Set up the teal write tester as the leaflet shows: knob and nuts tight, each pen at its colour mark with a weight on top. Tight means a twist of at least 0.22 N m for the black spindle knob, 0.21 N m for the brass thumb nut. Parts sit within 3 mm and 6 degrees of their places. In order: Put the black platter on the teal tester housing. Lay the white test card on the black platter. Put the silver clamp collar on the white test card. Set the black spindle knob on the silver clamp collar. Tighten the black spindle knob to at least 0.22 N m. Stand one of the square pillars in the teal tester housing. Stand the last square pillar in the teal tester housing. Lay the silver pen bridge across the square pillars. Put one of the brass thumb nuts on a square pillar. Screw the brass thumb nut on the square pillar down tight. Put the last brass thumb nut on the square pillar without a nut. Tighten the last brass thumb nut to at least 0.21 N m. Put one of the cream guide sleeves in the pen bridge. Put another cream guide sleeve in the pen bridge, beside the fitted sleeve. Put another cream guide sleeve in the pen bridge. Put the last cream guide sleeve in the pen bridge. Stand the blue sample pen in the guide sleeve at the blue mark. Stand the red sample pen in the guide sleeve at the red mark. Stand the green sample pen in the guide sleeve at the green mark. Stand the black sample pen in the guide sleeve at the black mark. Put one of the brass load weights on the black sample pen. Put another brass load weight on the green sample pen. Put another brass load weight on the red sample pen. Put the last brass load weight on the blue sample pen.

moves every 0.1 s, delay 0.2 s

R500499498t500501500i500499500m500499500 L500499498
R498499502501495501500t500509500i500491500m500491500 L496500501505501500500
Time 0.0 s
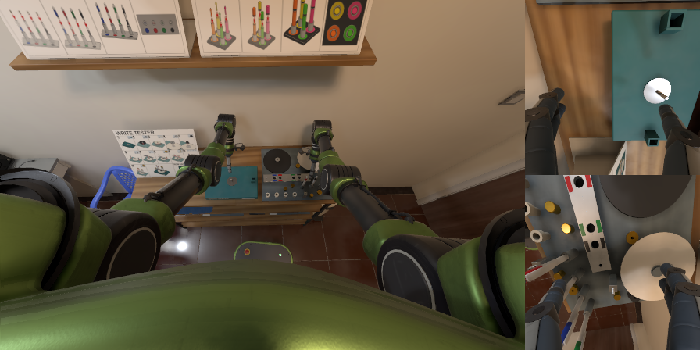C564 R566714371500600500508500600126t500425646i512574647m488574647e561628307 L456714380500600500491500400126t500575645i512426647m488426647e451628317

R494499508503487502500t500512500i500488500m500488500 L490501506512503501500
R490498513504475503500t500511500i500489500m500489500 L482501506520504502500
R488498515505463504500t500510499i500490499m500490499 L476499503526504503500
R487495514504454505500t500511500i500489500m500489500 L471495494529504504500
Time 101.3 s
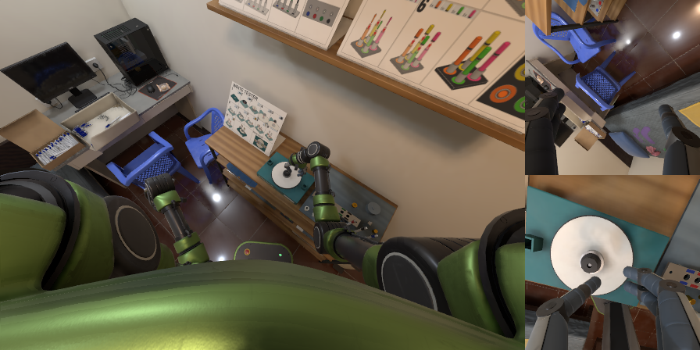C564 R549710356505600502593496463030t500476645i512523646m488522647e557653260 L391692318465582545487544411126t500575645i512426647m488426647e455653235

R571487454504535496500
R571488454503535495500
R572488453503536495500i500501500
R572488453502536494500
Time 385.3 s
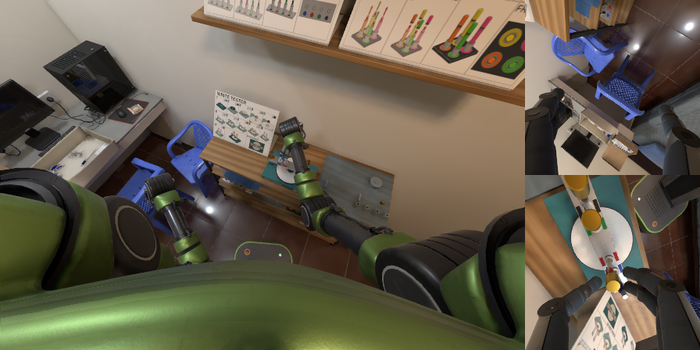C564 R534695379492599493435489425030t500476646i512523647m488523647e546644286 L391692318465582545487544411126t500575645i512426647m488426647e455653235

R501487499
R504475498500501500500t500501500i500499500m500499500
R518470493500502501500t500504499i500497499m500497499
R535473487500504501500t500501500i500499500m500499500
R555482479500505501500t500503499i500497499m500497499
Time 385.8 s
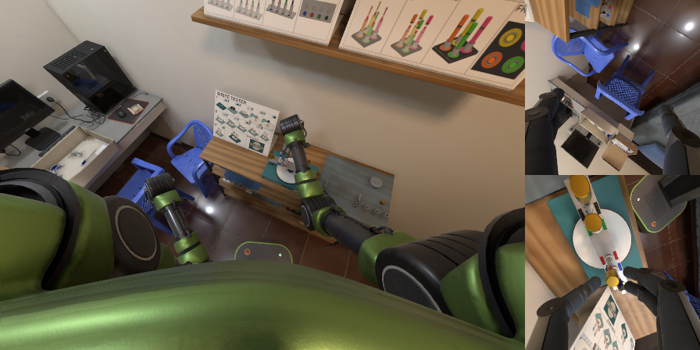C564 R536689379491599493434489425029t500477645i512522646m488523647e546644286 L391692318465582545487544411126t500575645i512426647m488426647e455653235

R568491474500507500500t500499500i500501500m500500501
R576500471499507500500
R578507471499508500500t500499501i500501501
R577514471499508499500
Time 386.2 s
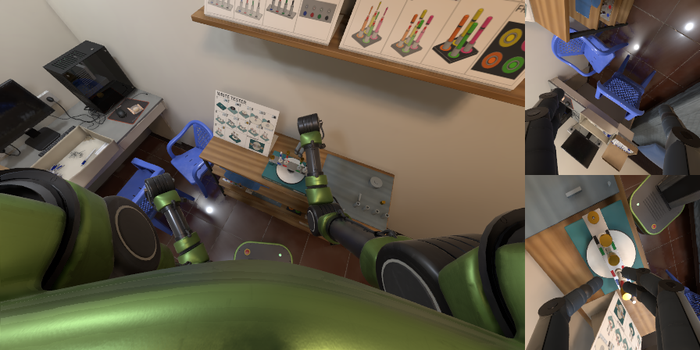C564 R559685371490599494428488431027t500477645i512522646m488522647e553648279 L391692318465582545487544411126t500575645i512426647m488426647e455653235

R576520471500508498500
R575524471500508498500
R574528470500508498500
R574530470500508498500
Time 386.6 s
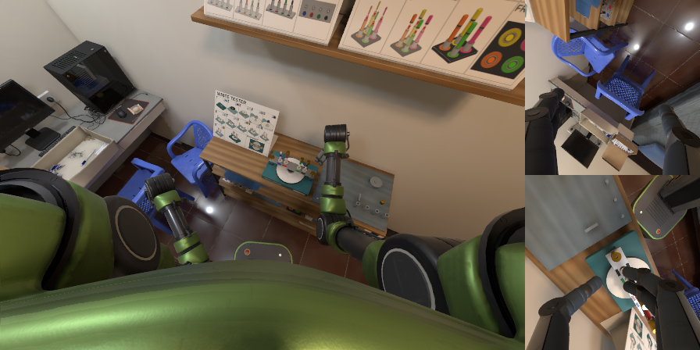C564 R582690362490599494423489437028t500477646i512522647m488522647e560650271 L391692318465582545487544411126t500575645i512426647m488426647e455653235

R573531470501508498500
R572532470500508498500
R572532470500508498500
R572532471500508497500
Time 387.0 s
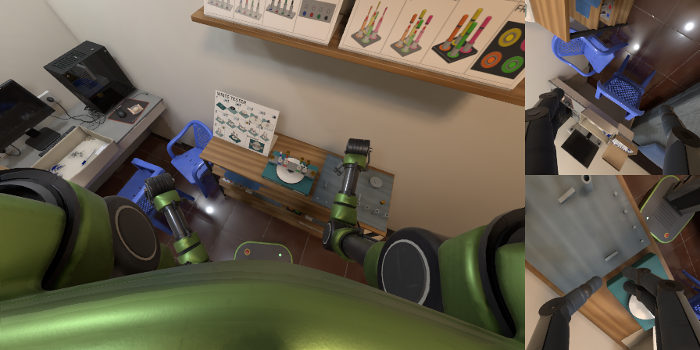C564 R609702352491599495417490446028t500477646i512522647m488522647e565652266 L390692318465582545487544411126t500575645i512426647m488426647e455653235

R572532471501508497500
R572533471501508498500
R572533470500508498500
R572532470500508498500
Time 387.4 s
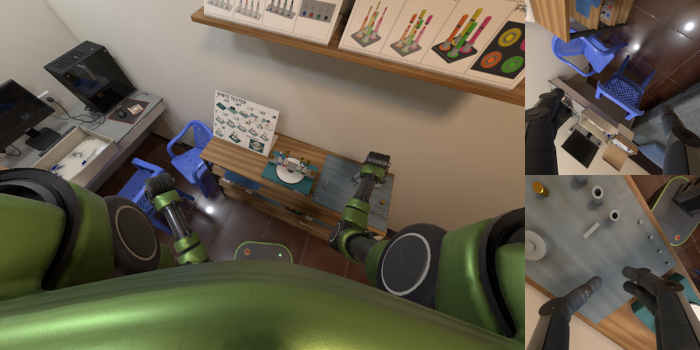C564 R633713342492600496412491454028t500477646i512522647m488522647e571651266 L390692318465582545487544411126t500575645i512426647m488426647e455653235

R571532469500508498500
R571531470501507498500
R569530470501507498500
R559525474501506497500
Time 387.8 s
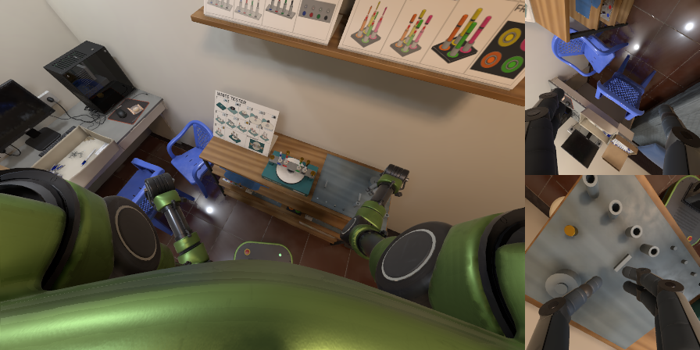C564 R657725332492600497408492462028t500477646i512522647m488522647e582647269 L390692318465582545487544411126t500575645i512426647m488426647e455653235

R545518479
R526510488501502498500
R512504494
R503500498
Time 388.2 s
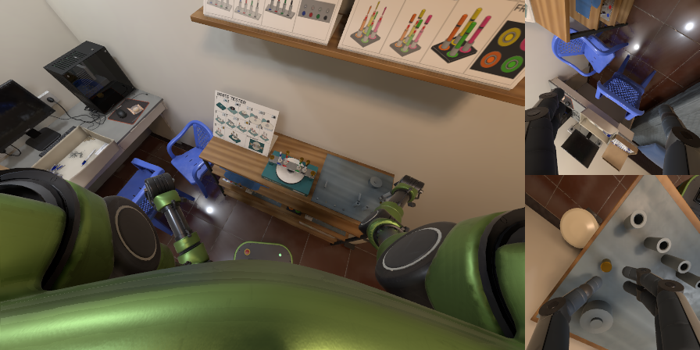C564 R671731326494600498406494466028t500477646i512522647m488522647e594641273 L390692318465582545487544411126t500575645i512426647m488426647e454653235

hold
hold
hold
hold
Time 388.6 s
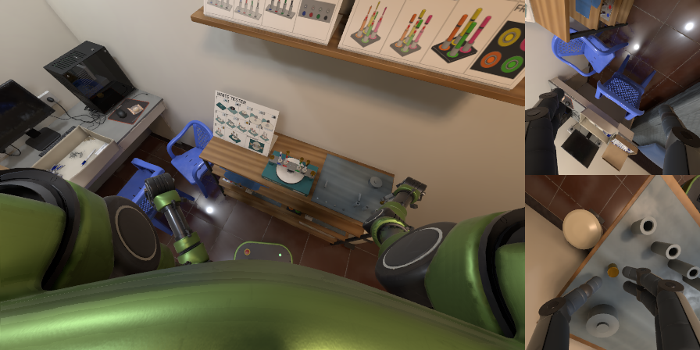C564 R672731326495600498406494466028t500477646i512522647m488522647e595640273 L390692318465582545487544411126t500575645i512426647m488426647e454653235

hold
hold
R498499500
hold
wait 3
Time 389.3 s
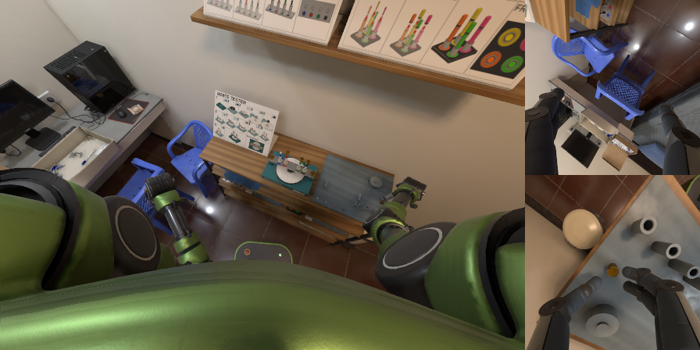C564 R672731326495600498406494466028t500477646i512522647m488522647e595640273 L390692318465582545487544411126t500575645i512426647m488426647e454653235

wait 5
R499508499
R499517498t500503500i500497500m500497500
R499524498t500504499i500497499m500496499
R500524499t500504500i500496500m500496500
R499517499500501499500t500505500i500495500m500494500
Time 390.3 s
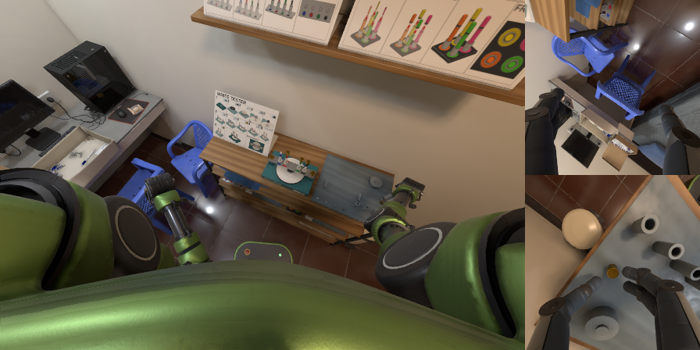C564 R672736326494600498406494466024t500479646i512520647m488520647e598638275 L390692318465582545487544411126t500575645i512426647m488426647e454653235

R499508499500502499500t500505500m500495500
Ri500495500m500495500
Rt500504499i500496499m500496499
Rt500507497i500494498m500494498
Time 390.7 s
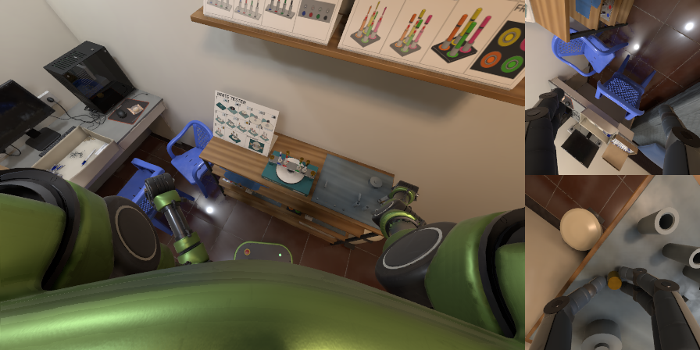C564 R672741326495600498406495467014t500484645i512516647m488515647e601635278 L390692318465582545487544411126t500575645i512426647m488426647e454653235

Rt500506498i500496499m500495498
Rt500507498i500496499m500494498
hold
R499492500t500505498
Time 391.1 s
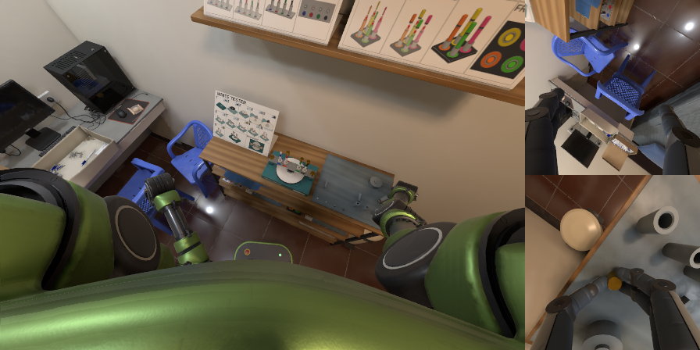C564 R672741326495600498406495468011t500486645i512513646m488514647e601635278 L390692318465582545487544411126t500575645i512426647m488426647e454653235

R499480500i500497499
R490468504500499500500t500504499m500495498
R475459512499496501500t500503499i500498499
R456457521499493501500t500504499
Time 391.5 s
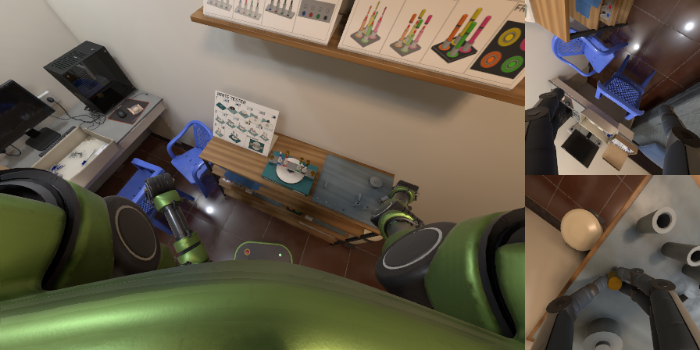C564 R672737326495600498405495468011t500486645i512513646m488514647e597639275 L390692318465582545487544411126t500575645i512426647m488426647e454653235

R442458528499491501500
R433462531499489501500t500505498i500497499m500495498
R429465532499488501500m500494498
R427467533499487501500
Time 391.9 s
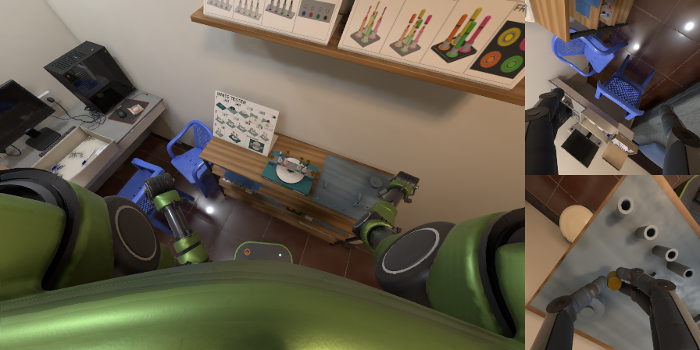C564 R656722335495600497409494459011t500486645i512513646m488514647e582647270 L390692318465582545487544411126t500575645i512426647m488426647e454653235

R426468533500487501500t500505498
R426469533500487502500t500506498
R426470532500487502500i500496499
R426470532500487502500
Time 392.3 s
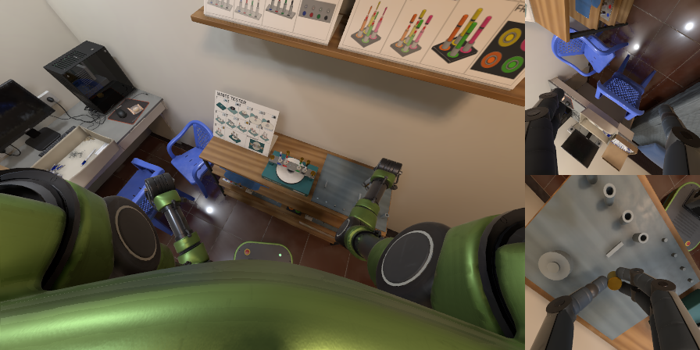C564 R635713344495600495415494448011t500486645i512513646m488514647e571650267 L390692318465582545487544411126t500575645i512426647m488426647e455653235

R426469532500487502500
R426469533500487501500
R426469533500487501500
R426470532500487501500
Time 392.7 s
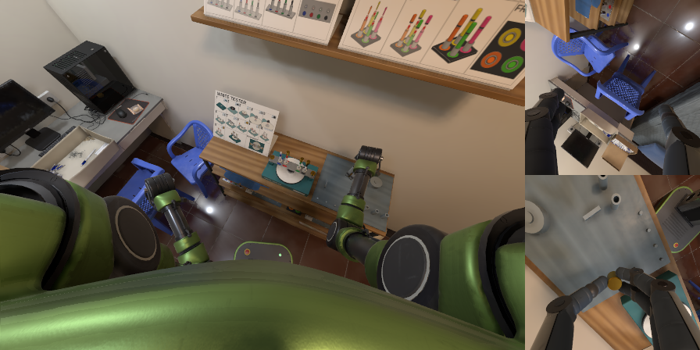C564 R610703355495600494424493436011t500486645i512513646m488514647e565651268 L390692318465582545487544411126t500575645i512426647m488426647e455653235

R426470531500486502500
R425471530500486502500t500505498i500497499
R424472529500486501500
R422475528500487501500
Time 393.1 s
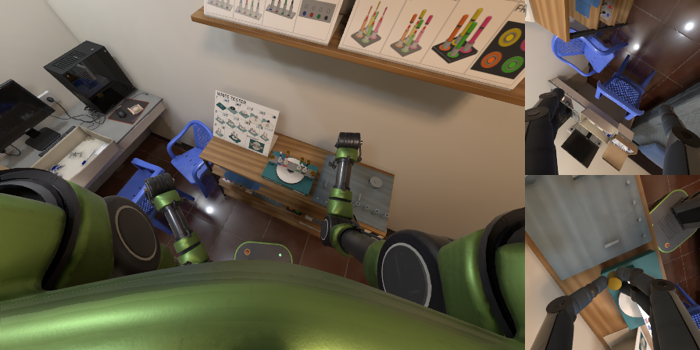C564 R586693366495600493435492425011t500486645i512513646m488514647e560650273 L391692318465582545487544411126t500575645i512426647m488426647e455653235

R421479525499487501500
R420483522499487501500t500503499i500498499m500495498
R419487520499486501500t500504499
R418494517500486501500
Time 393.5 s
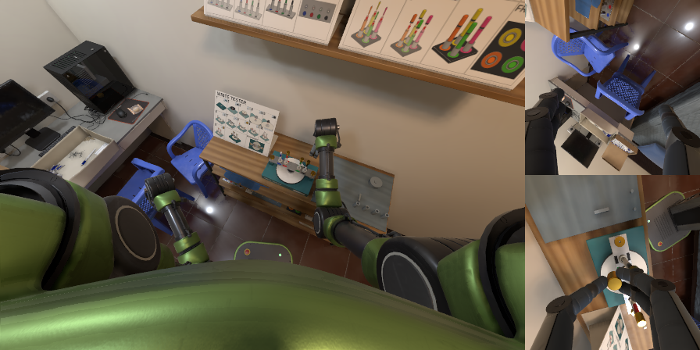C564 R560685375496600492447491416011t500486645i512513646m488514647e553646282 L391692318465582545487544411126t500575645i512426647m488426647e455653235

R419502515500486501500
R428510512500488501500t500505498i500497499
R444516509500490501500t500506498m500494498
R463516504500493501500
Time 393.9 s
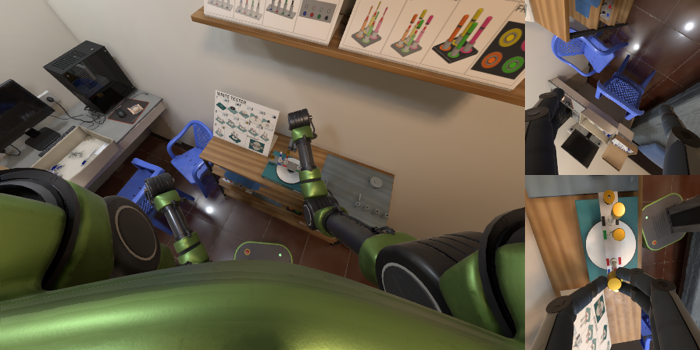C564 R530684382497600490463490408011t500485645i512513646m488514647e545642288 L391692318465582545487544411126t500575645i512426647m488426647e455653235

R481510501
hold
Rt500504499i500498500m500495499
hold
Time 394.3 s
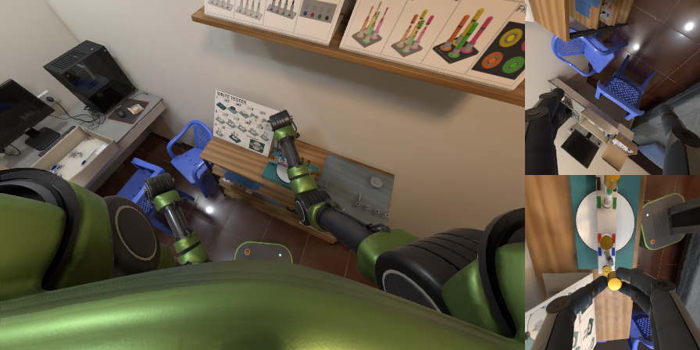C564 R521689384497599490469490405011t500486645i512513646m488514647e541641290 L391692318465582545487544411126t500575645i512426647m488426647e455653235

Ri500498499
Rt500503499m500496498
Ri500499499
hold
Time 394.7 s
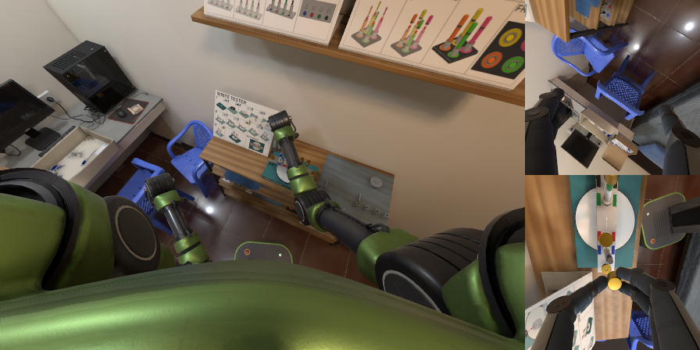C564 R520689384497599490469490405011t500485645i512513646m488514647e541641290 L391692318465582545487544411126t500575645i512426647m488426647e455653235

hold
R502499498
hold
hold
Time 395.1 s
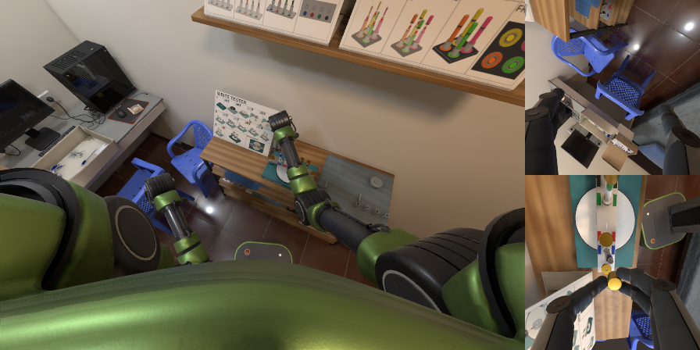C564 R520689384497599490469490405011t500485645i512513646m488514647e541641290 L391692318465582545487544411126t500575645i512426647m488426647e455653235

R502499499
hold
hold
hold
hold
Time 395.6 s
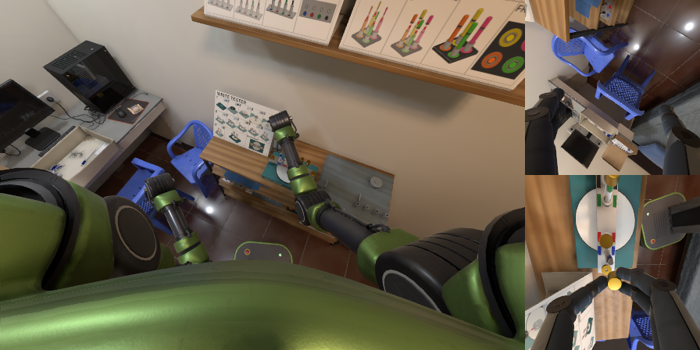C564 R521689383497599490469490405011t500485645i512513646m488514647e541641290 L391692318465582545487544411126t500575645i512426647m488426647e455653235

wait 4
R504502497502500500500
R508505495503500500500
R512507494504500500500
R512507494504500500500
R509506496503500500500
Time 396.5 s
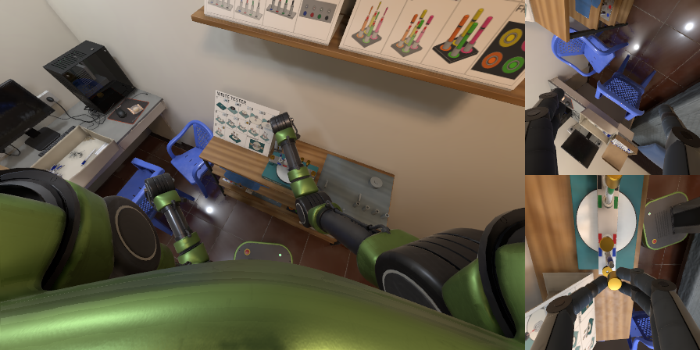C564 R523690383497600493469492405011t500485645i512513646m488514647e543643287 L391692318465582545487544411126t500575645i512426647m488426647e455653235

R505504497
R502505499
R501506499
hold
